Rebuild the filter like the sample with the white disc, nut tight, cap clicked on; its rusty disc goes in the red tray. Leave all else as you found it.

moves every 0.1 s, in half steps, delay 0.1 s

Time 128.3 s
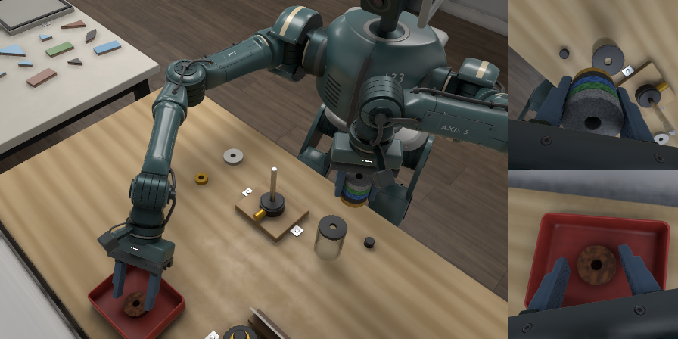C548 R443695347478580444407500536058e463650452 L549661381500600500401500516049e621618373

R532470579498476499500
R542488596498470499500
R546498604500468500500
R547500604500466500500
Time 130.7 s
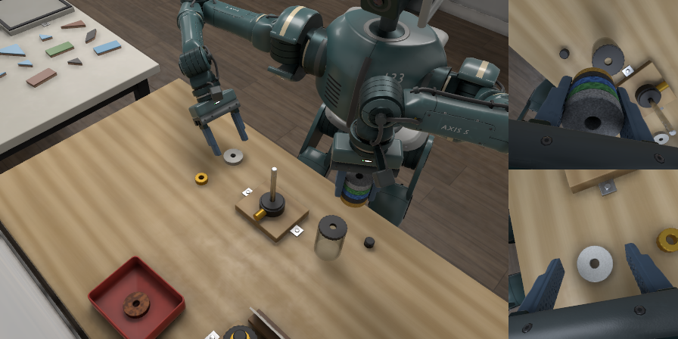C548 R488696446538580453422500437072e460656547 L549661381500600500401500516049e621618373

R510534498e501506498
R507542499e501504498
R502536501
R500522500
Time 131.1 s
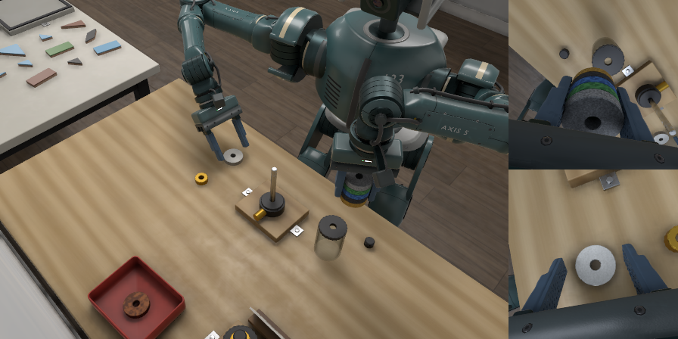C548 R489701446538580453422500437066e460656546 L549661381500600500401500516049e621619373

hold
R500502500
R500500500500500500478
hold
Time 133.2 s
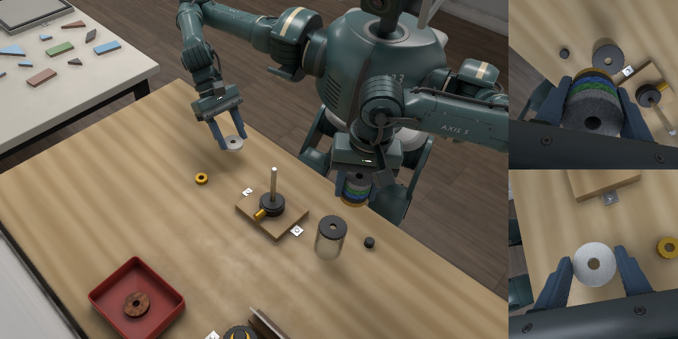C548 R490689444538580453422500437049e458656544 L549661381500600500401500516049e621619373

R534422440499506497500e462466415
R538430431499506497500e464458405
R540436426500506500500e470454396
R541440424500506500500e481448395
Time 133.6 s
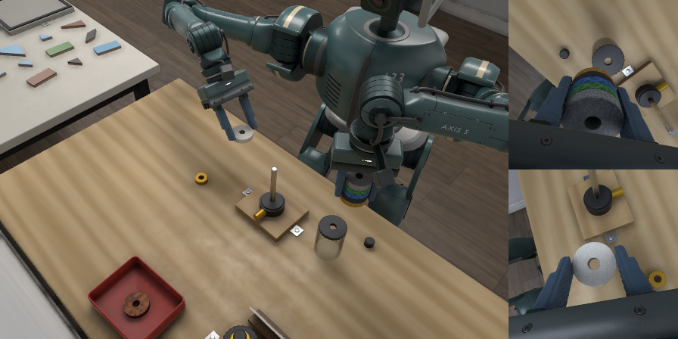C548 R496672433536580452420500440049e450649526 L549661381500600500401500516049e621618373

R545452419
R546466415498504499500
R546484417498504499500
R542500426498504499500
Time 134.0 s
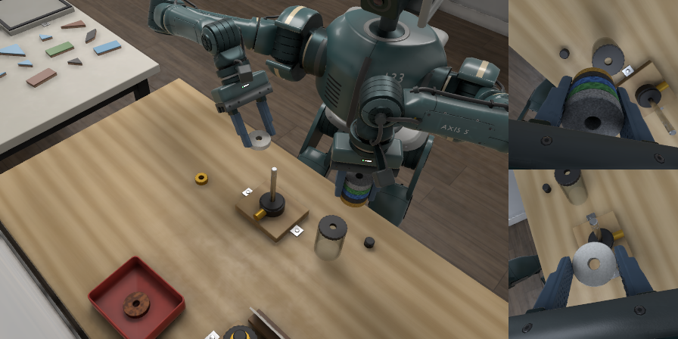C548 R505661415534580451418500443049e447639503 L549661381500600500401500516049e621618373

R527520451
R513534475
R503526493
hold
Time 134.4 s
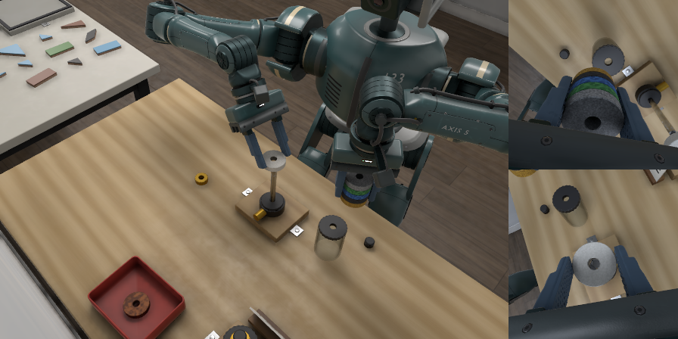C548 R511664404534580450417500444049e449637490 L549661381500600500401500516049e621618373

R500502500500502500500
R500500500
hold
hold
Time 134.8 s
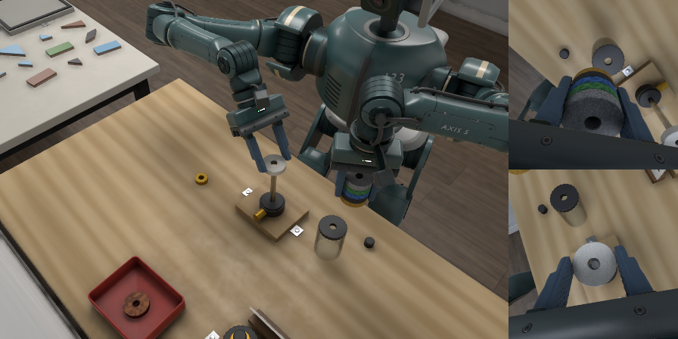C548 R511666404533580449416500445049e449637490 L549661381500600500401500516049e621618373

R500502500
R500506500
R500514500
R500518500
R502512501
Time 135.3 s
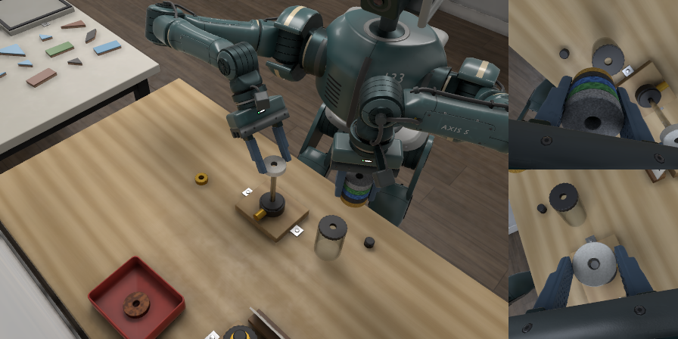C548 R511667404533580449416500445049e448638490 L549661381500600500401500516049e621618373

R500506500
hold
hold
R500526500e498504504
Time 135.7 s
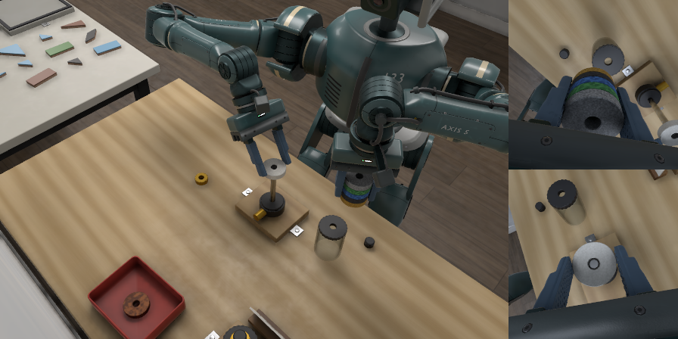C548 R511669404533580449416500445049e448639490 L549661381500600500401500516049e621618373

R500554500
R500572500
R498574499
R497572501
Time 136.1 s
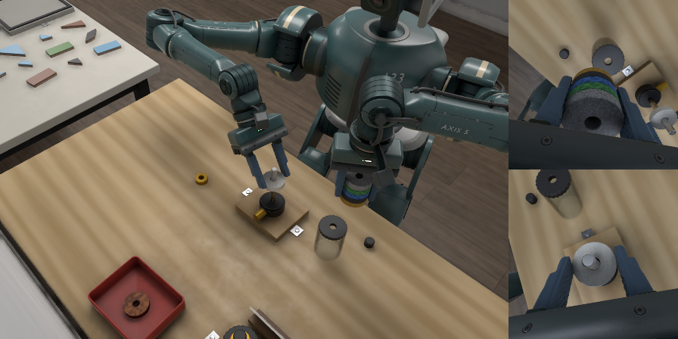C548 R512680404533580449417500445049e448642490 L549661381500600500401500516049e621618373

R497568501
R498550499
R498530499
hold
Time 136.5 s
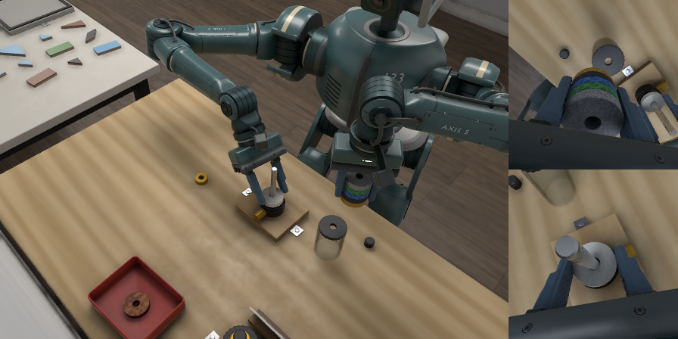C548 R512692404534579449417500445049e447648490 L549661381500600500401500516049e622618373

hold
hold
R498502499500500500510
R498502499500500500509
hold
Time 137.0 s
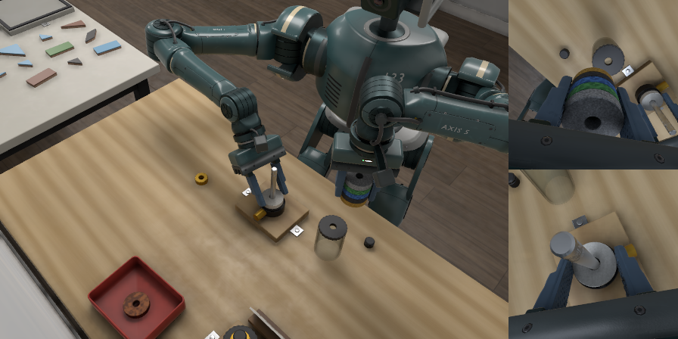C548 R512693404534579449417500445049e447648491 L549661381500600500401500516049e622618373

hold
R498484504500500500504
R494458508e502478512
R482450527e500478537
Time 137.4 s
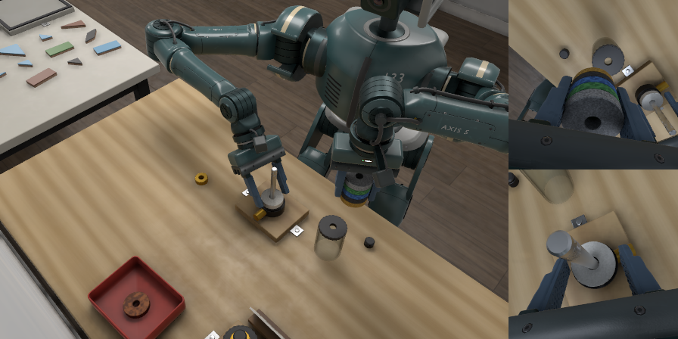C548 R511692404534579449417500445062e447648491 L549661381500600500401500516049e622618373

R462466554e497494575
R444486567505496504500 L485498509
R433496563511492511500 L461498525
R427504550516486518497 L438498539
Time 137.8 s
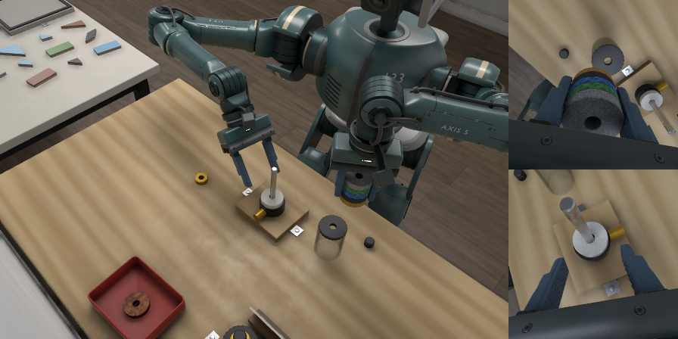C548 R504685414533580450417500444062e446646504 L548661382500600500401500516049e621618373

R422508541521482522500 L421496549
R419508538523480523500 L412496554
R418508535523480523500 L410498555e408486533
R416508534525480523500 L411500556e412490539
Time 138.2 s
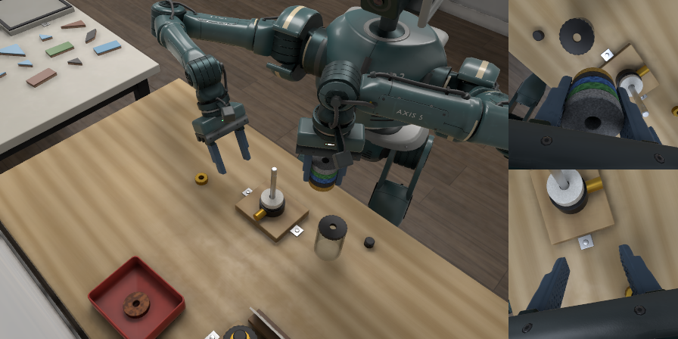C548 R488686423526590466424497435059e447647511 L532660391501600499401501515049e604616376

R415508536524480525500 L417500554502500501500e418496541
R416506534522480524500 L435512542e435504531
R416506534522482524500 L459530526
R422506530523484523500 L480538511
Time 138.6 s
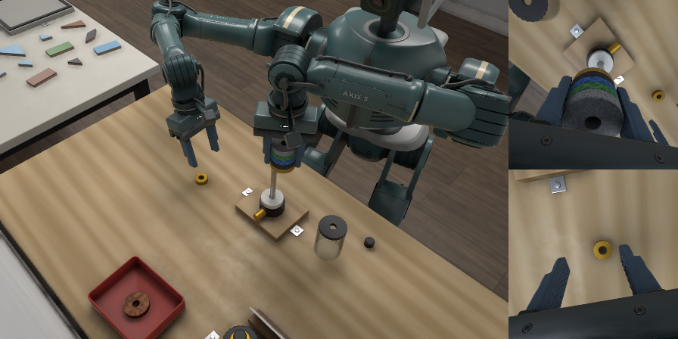C548 R470687431514598485436497424059e447646511 L515661402501600500401501515049e587615384

R435506527520484519500e500490494 L494530504
R456504518514488514500 L500518500
R479500509 L501514498
L501512498
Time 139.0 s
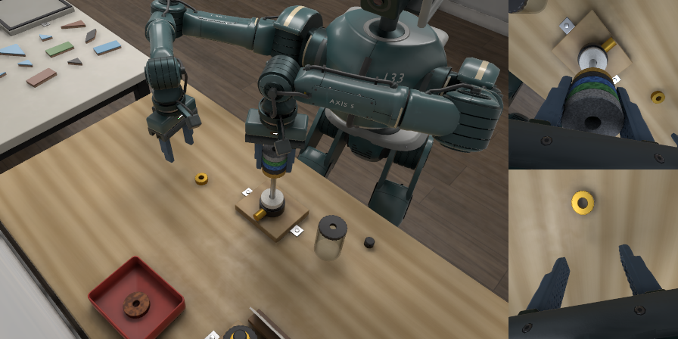C548 R456688437501600500445500417059e447645510 L512667403500600500401500516049e584617384

L501506498
R500500500
hold
hold
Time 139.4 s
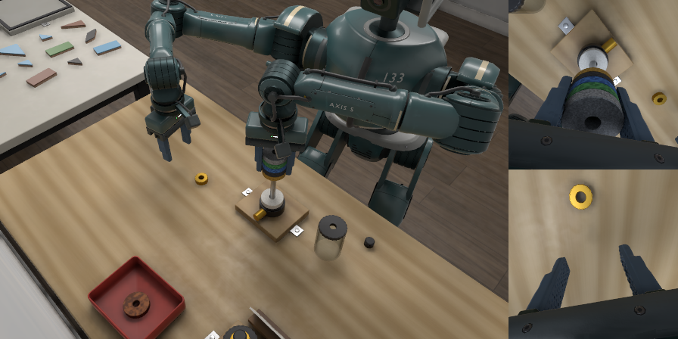C548 R456688437500600500445500417059e447645510 L512669403500600500401500516049e584618383

R500500500500472500500 L501532498
R500500500500442500500 L500566500
R501502498497414501500 L500586500
R501500498497396501500 L499584502e495532487
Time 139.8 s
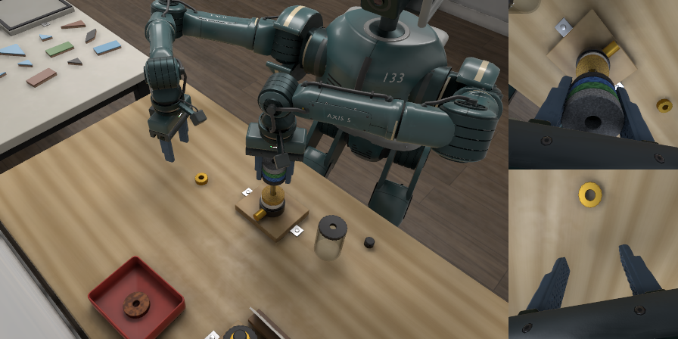C548 R456688437500600500470500405059e447645510 L513678403500600500401501516049e584621382

R500500500500388500500 L500564500e497522492
R500500500500390500500 L500540500
R500500500500404500500e500498500 L500518500
R500500500499426502500
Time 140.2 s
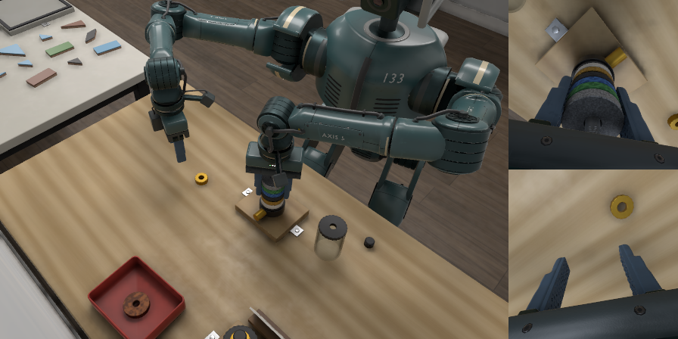C548 R456688437500600500546500411059e447646510 L513689403501600500401501515049e582626380

R499500497500458500500
R498502499500484500500
hold
R500500500
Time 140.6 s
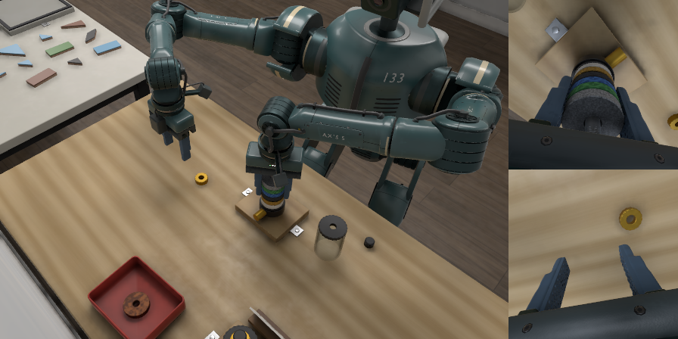C548 R456689437500600500568500427059e447646510 L513689403501600500401501515049e582626380

L498500499
hold
hold
hold
L500500500
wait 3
L500500500500500500510
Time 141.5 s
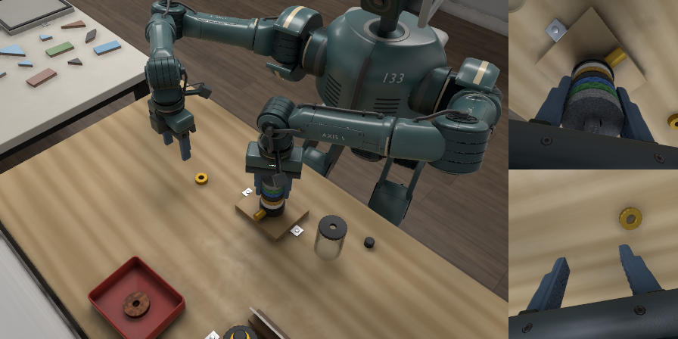C548 R456688437500600500568500427059e447646510 L512689403501600500401501516049e582626380

hold
hold
hold
L500500500500500500509
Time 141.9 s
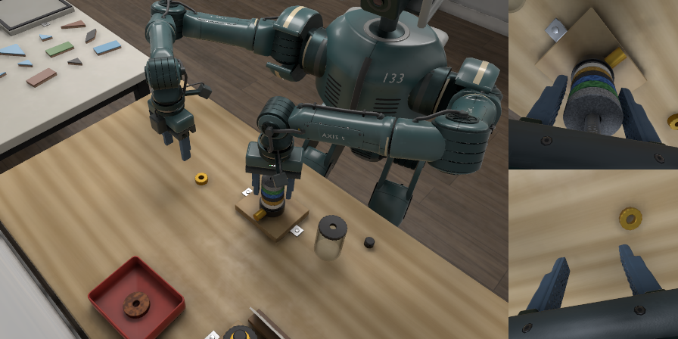C548 R456688437500600500568500427059e447646510 L512689403501600500401501516059e582626380

R500500500500490500500 L500480500
R500500500500472500500 L500450500
R500500500500460500500 L500418500
R500500500498458499500 L502400501500500500508
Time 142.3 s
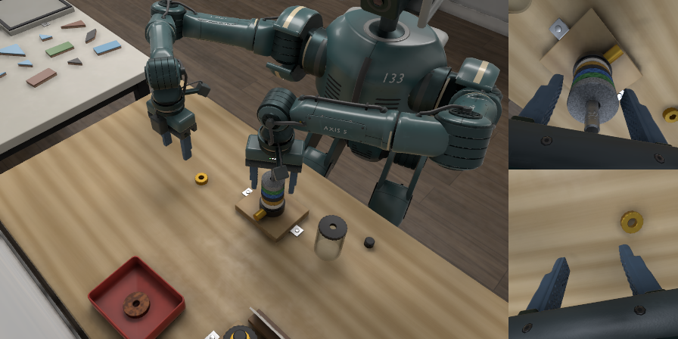C548 R456688437500600500577500436059e447646510 L512682403500600500401501516068e583624381

R517510490498470499500 L509408493e515460515
R548526474500486500500 L522436483
R563536463 L541472465
R561536463 L558498449
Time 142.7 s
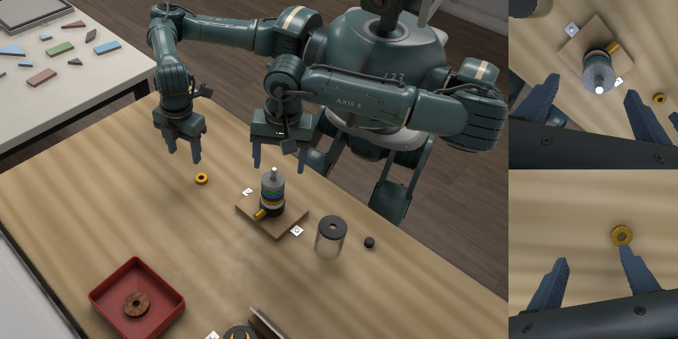C548 R462692433500600500587500451059e446647507 L516665401500600500401500515076e586617383

R543524475 L570516441
R522510490 L573528440e578514463
L570538441
L568544442
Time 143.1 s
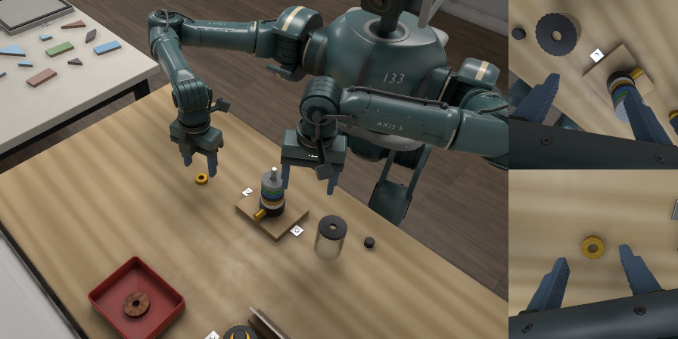C548 R469696429500600500587500451059e446647500 L530669389500600500401500515076e601619375

L558542450
L543532464498500499500
L526518480
hold
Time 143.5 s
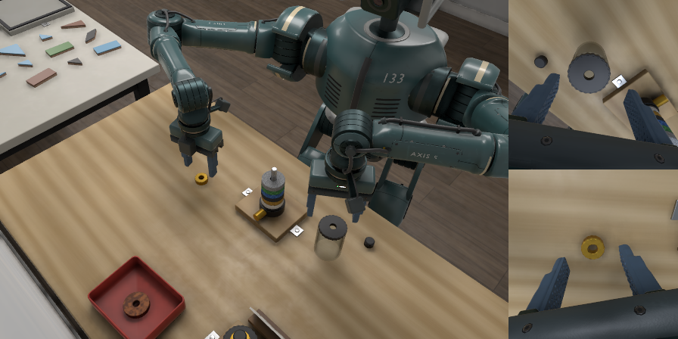C548 R469696429500600500587500451059e446647500 L541677380500600500401500516076e614624370

hold
hold
hold
hold
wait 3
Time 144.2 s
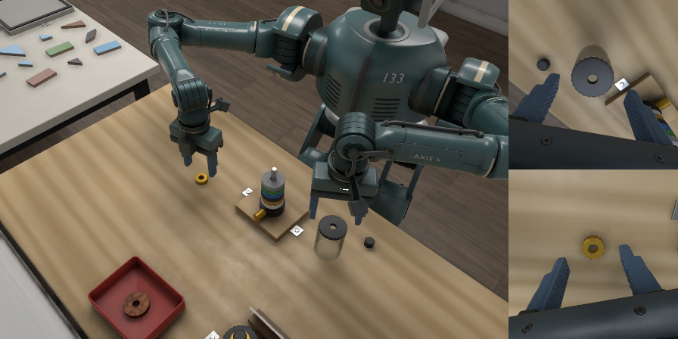C548 R469696429500600500587500451059e446647500 L542677379500600500401501516076e615625370

L502520501500500500496
L502542501e504512495
L503556499e503518493
L500558500e499522491
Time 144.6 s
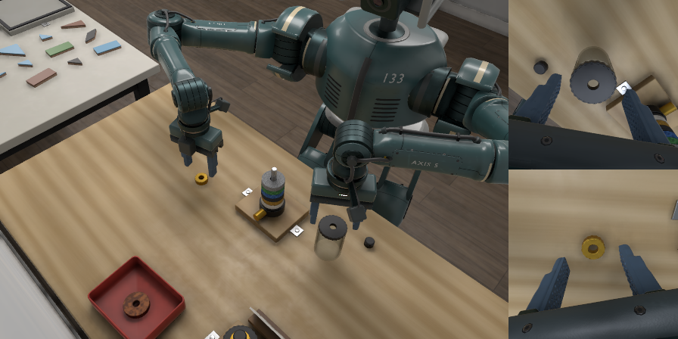C548 R469696429500600500587500451059e446648500 L542683379500600500401500516072e616626369

L500550500e499522491
L500536500e500516494
L500518500e501506498
hold
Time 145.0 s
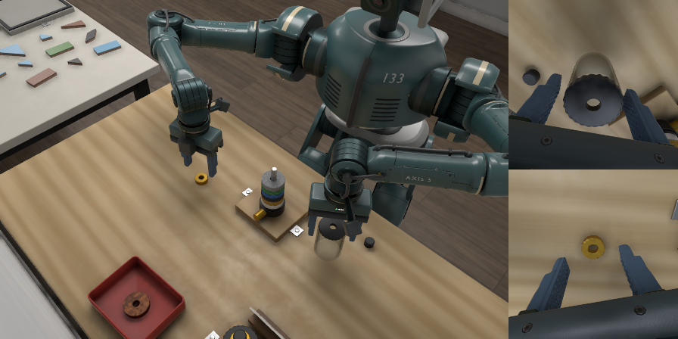C548 R469696429500600500587500451059e446647500 L542692379500600500401501516072e615630368

hold
L500500500500500500482
L500500500
hold
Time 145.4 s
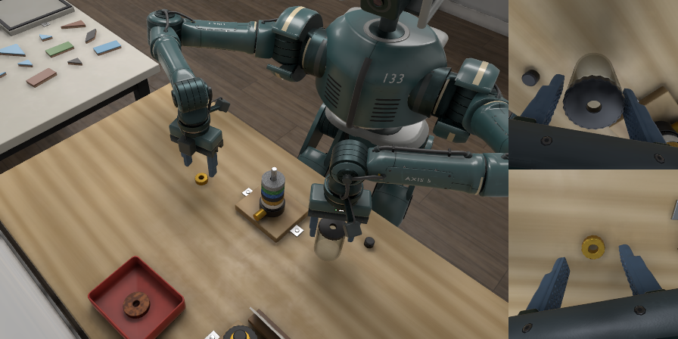C548 R469696429500600500587500451059e446648500 L542693380501600500401501516061e615630368

hold
hold
L500500500500500500496
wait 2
R500520500500500500483e500500500 L500470500
R500538500e500504500 L500436500
R500542500 L500406500
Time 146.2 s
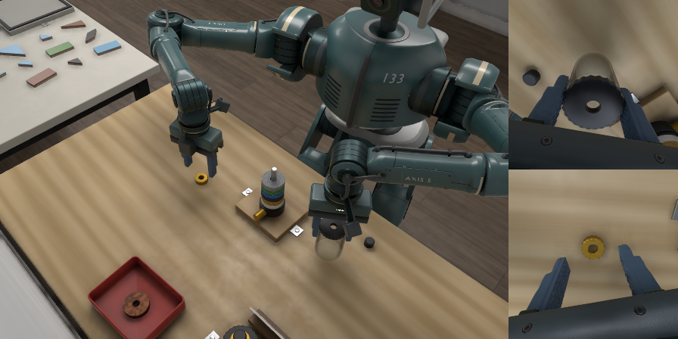C548 R469697429500600500587500451053e446648500 L542691380501600500401501516057e615629368

R500534500 L499394502
R500520500 L490390509
R500510500500500500460 L480396518e476452527
R500504500500500500460 L463410530500500500500
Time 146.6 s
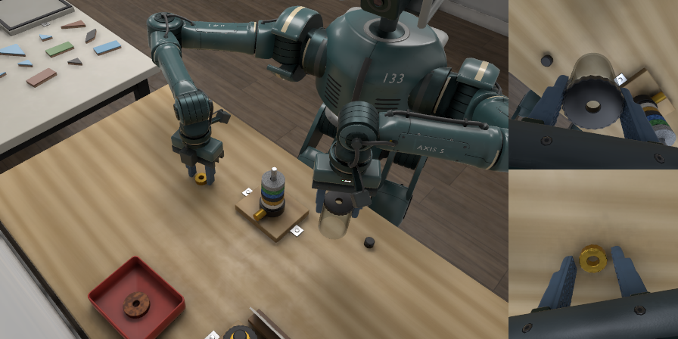C548 R469704429500600500587500451042e446649500 L541669380500600500401500516057e615621371

R500500500500500500467 L450426542
L434448555
L421468564
L415486568e414484544
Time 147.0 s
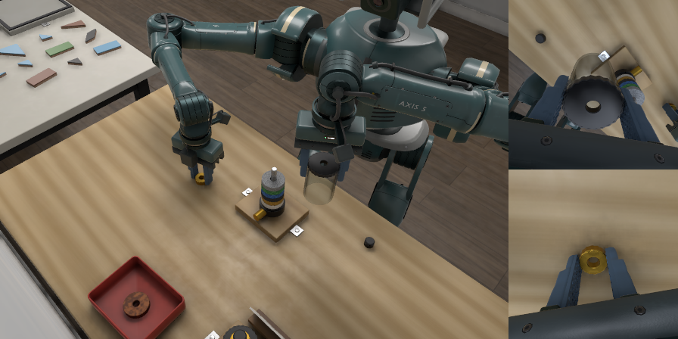C548 R469705429500600500587500451030e446650500 L531653388500600499401500515057e603613378

L420502566502500501500e421490545
L440530551
R500500500 L460552533
L481554514
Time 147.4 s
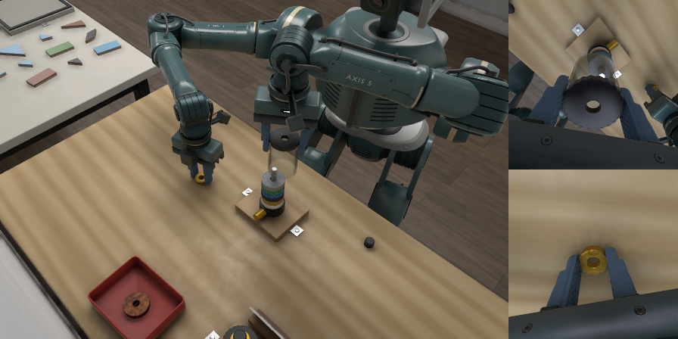C548 R469705429500600500587500451029e446650500 L515653402501600500401501515057e587612387

L494542504
L500528500
L500518500
L500514500
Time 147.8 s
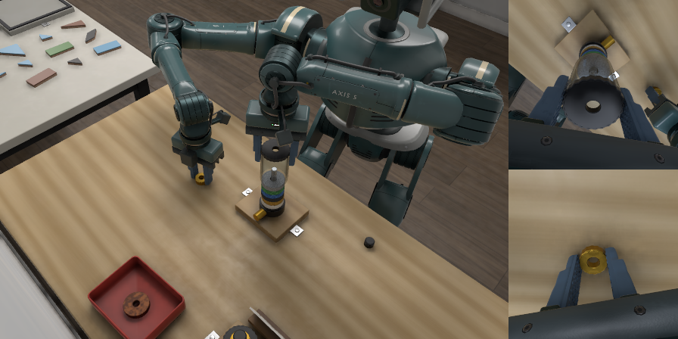C548 R469705429500600500587500451029e446650500 L513663404500600500401500515057e584615385

L501512498
hold
L502502501
hold
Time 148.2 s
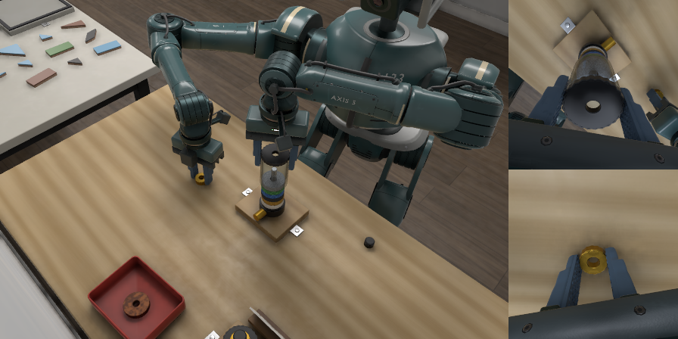C548 R469705429500600500587500451029e446650500 L513665403500600500401500515057e584616385

hold
L500526500
L499556502e498516490
L499572502
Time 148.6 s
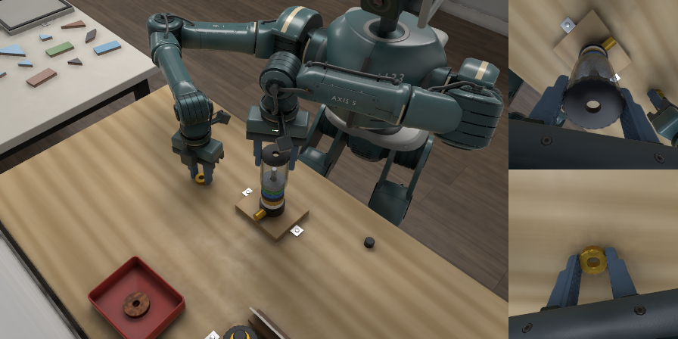C548 R469705429500600500587500451029e446650500 L513667404500600500401500515057e584617384

L499568502
L500552500
L500532500
L500514500
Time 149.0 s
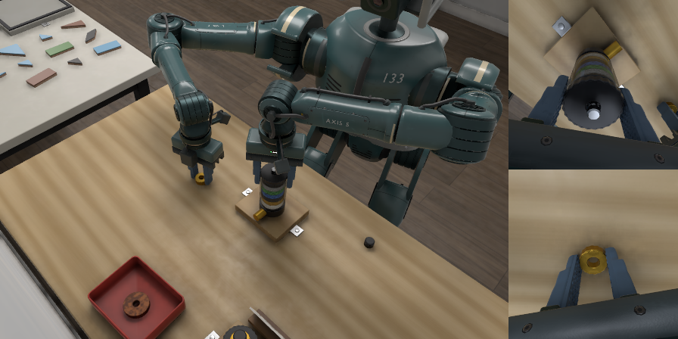C548 R469705429500600500587500451029e446650500 L513681404500600500401500516057e583622382

hold
hold
L500500500
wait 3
L500500500500500500510
hold
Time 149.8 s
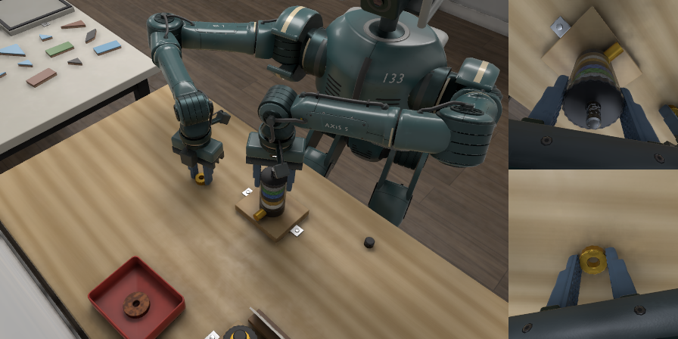C548 R469705429500600500587500451029e446650500 L513683404500600500401500515057e583623381

hold
hold
L500492500500500500505
L500470500
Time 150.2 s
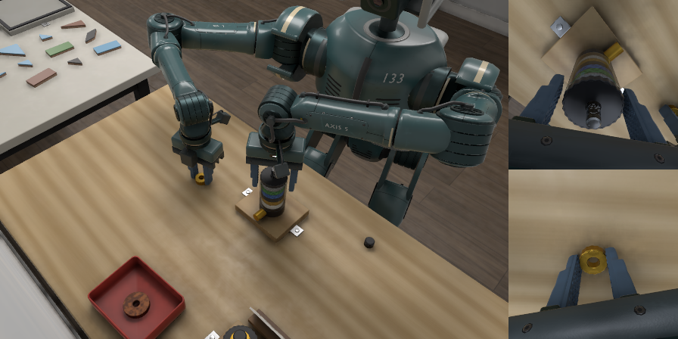C548 R469705429500600500587500451029e446650500 L513683404500600500401500515071e583623381

R500488500 L500446500
R500458500 L502430501
R503428499 L508428497500500500483
R511406494500498500500 L526442489
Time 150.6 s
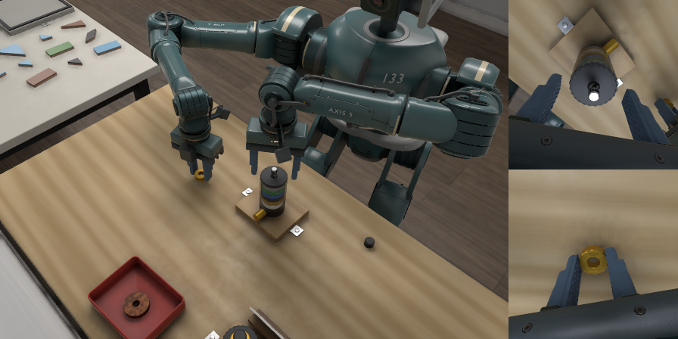C548 R469699429500600500587500451029e446648500 L513671404500600500401500515071e584619383

R525402487500490500500 L550464478e551478487
R537414479500476500500 L577488467
R546428474500464500500 L592508461
R554436469501460498500e516458446 L598524458498500499500
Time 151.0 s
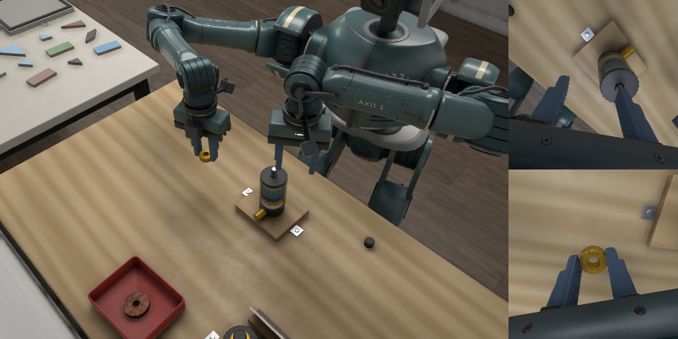C548 R475680426500600500592500461029e447642495 L525665399500600500401500515055e594615380

R561440467500460500500e520458441 L595538460
R564442466500460500500 L592548462
R566448462500460500500 L589556464
R569456460498460499500 L587558463500500500500e591534484
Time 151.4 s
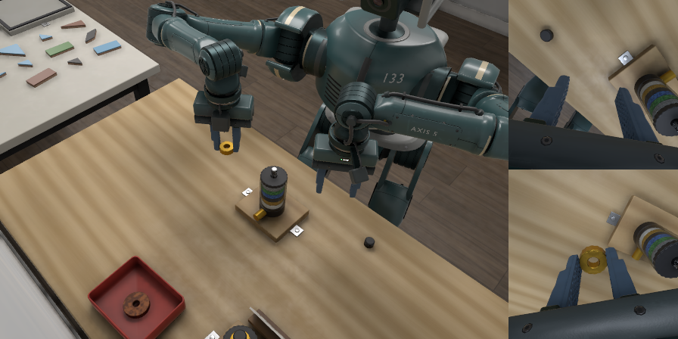C548 R488667418500600500599500490029e451634483 L545674391500600500401500515055e615620372

R577466456498462499500 L583562463e589534490
R585478451501466498500 L574570468
R582496454501470498500 L558576476
R557524467498480499500 L532570485
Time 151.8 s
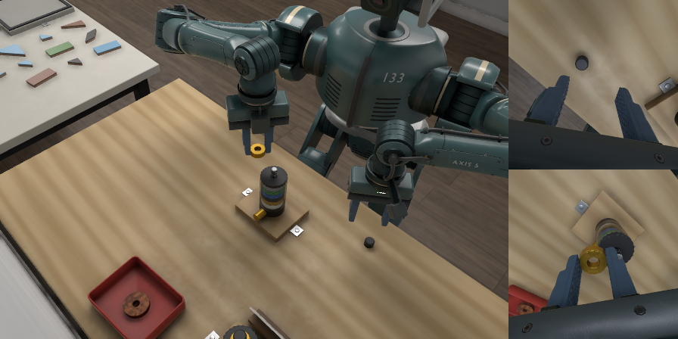C548 R504661409500600501599500517029e459628467 L562688384500600500401500515055e633628369

R531538483498490499500 L513550495
R511534494 L503524499
R503520499
R499516502 L500500500
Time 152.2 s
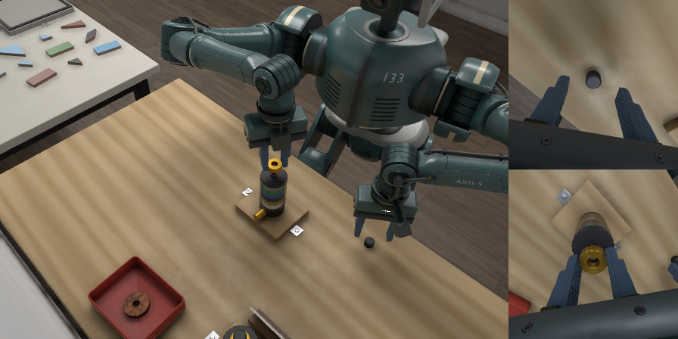C548 R510668405500600500597500524029e462630460 L565697383500600500401500516055e638634368

R500512500
R500506500
R500502500
hold
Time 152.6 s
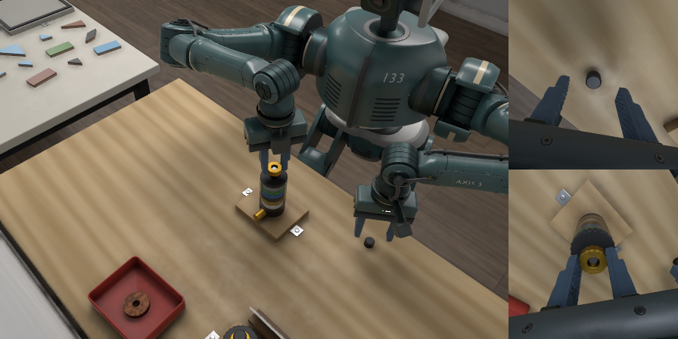C548 R510670405500600500597500524029e462631460 L565697383500600500401500516055e638634368

hold
R500506500e500494504
R500512500e498498504
R500512500
R500508500500502500505
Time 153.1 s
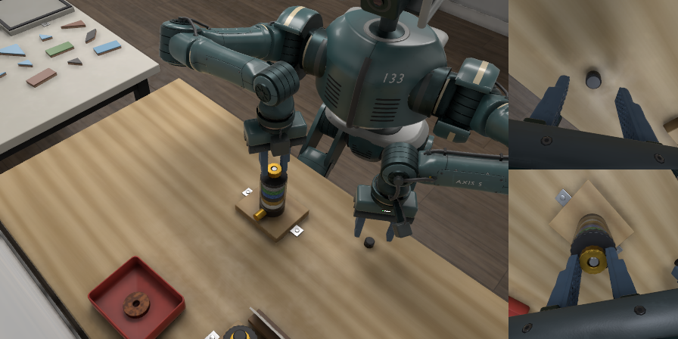C548 R510671405500600500597500524029e462631460 L565697383500600500401500516055e638634368

R500504500500516500500
R500502500500536500500
R500502500502564501500
R498502499502588501500
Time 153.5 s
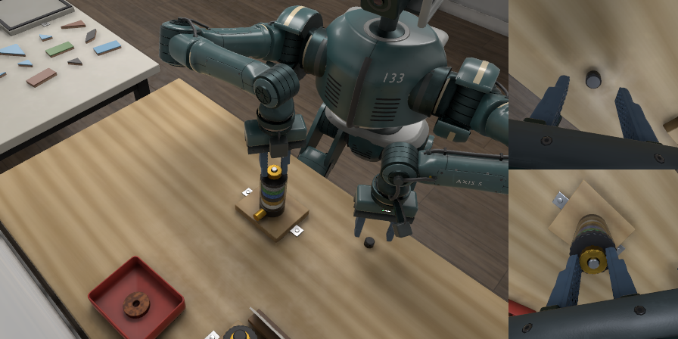C548 R510672405500600500599500511030e462631460 L565697383500600500401500516055e637634368

R498502499502604501500e506478507
R498502499502610501500
R498502499502614501500
R497502501503614499500e505478509
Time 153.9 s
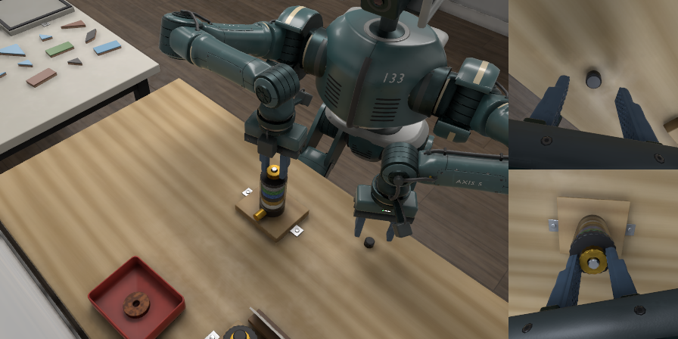C548 R511672405500600500583500444030e462627462 L565697383500600500401500516055e638634368

R497502501504614500500
R497502501504614502500
R497502501504616502500e511472509
R497502501504616502500
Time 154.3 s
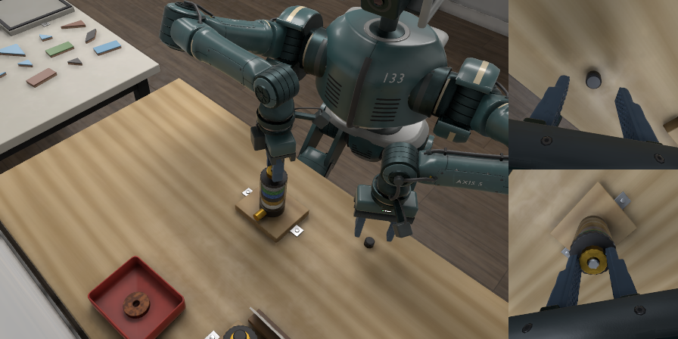C548 R511672405501600499514499401030e464623464 L565697383500600500401500516055e638634368

R497502503504614500500
R497502503504614500500e512472507
R498502504504614500500
R498502504506614500500
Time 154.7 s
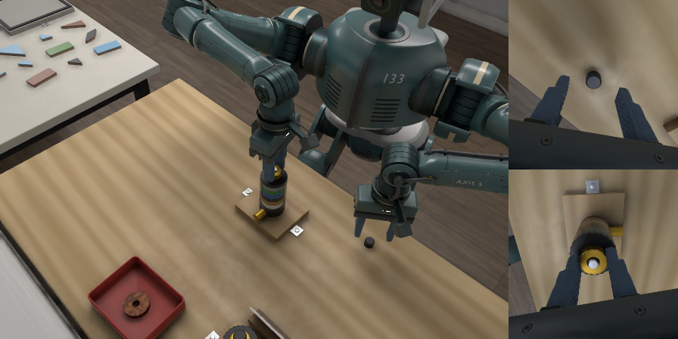C548 R510672405501600499436499423030e466617466 L565697383500600500401500516055e638634368

R498502504506614500500e518470508
R498502504504614500500
R498502504504614500500
R498502504504614500500e522468509
